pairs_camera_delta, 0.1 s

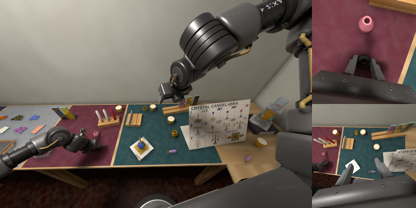R 56 -21 473, -15 33 93, 95 -21 23, 64. L -408 286 697, -5 46 89, 99 -10 11, 37. Base. Camera 1520, 0 -73 -68

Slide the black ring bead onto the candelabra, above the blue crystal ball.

R: position x=+0 y=+0 z=+0 | L: position x=+0 y=-5 z=-4 rotation rx=+0.0 ry=+0.1 rz=+0.1 grip=-5 | base forward=+0 left=+0 turn_left=+0.0
